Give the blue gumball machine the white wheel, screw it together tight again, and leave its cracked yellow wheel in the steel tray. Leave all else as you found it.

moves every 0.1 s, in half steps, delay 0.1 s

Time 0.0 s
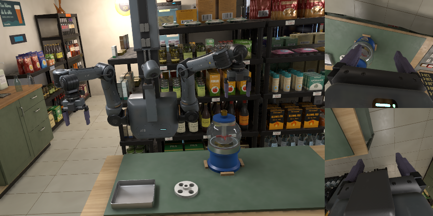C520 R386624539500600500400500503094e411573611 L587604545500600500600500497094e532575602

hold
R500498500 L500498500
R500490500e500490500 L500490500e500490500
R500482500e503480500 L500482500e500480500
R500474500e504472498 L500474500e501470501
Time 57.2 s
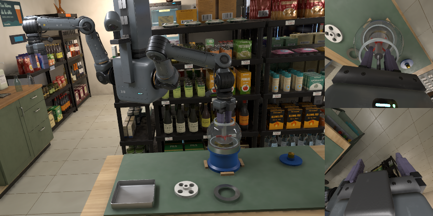C520 R329558592500600500414500552094e386507641 L564628514500600500584500554034e494537532

L500502500500496500500
L500500500500494500500
L500500500500496500500
hold
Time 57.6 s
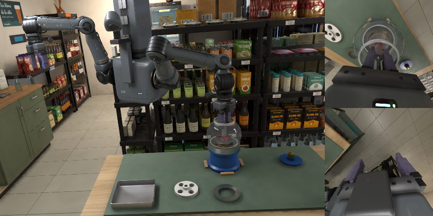C520 R329558592500600500414500552094e386507641 L564629513499600500583500556022e494537531

hold
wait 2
L500500500501452499500
L500500500501406499500
L500500500501392499500
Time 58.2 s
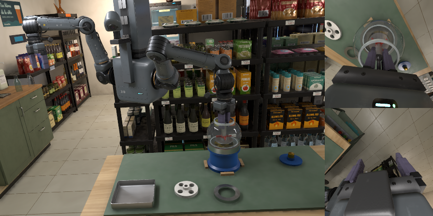C520 R329558592500600500414500552094e386507641 L564629513499600500573500568021e495537532

L500500500501392499500e509476520
L500500500501390499500
L500500500501390499500
L500500500501390499500e511476521
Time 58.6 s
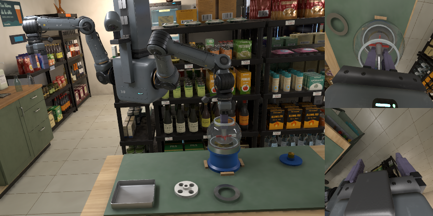C520 R329558592500600500414500552094e386507641 L564629513499600500489500599022e497530537

L500500500501392499500
L500500500500390500500
L500500500500390500500e515478522
L500500500500390500500
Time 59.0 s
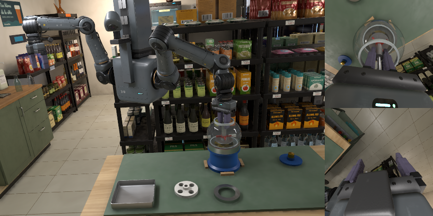C520 R329558592500600500414500552094e386507641 L564629513499600500419500559022e500525542

L500500500500392500500e518478525
L500500500500390500500
L500500500500390500500
L500500500500390500500e521480525
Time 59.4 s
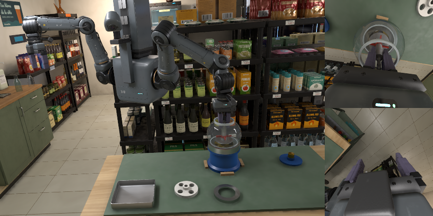C520 R329558592500600500414500552094e386507641 L564629513500600500401500490021e503522546

L500500500500390500500
L500500500500392500500
L500500500500392500500e522484526
L500500500500390500500e512492514
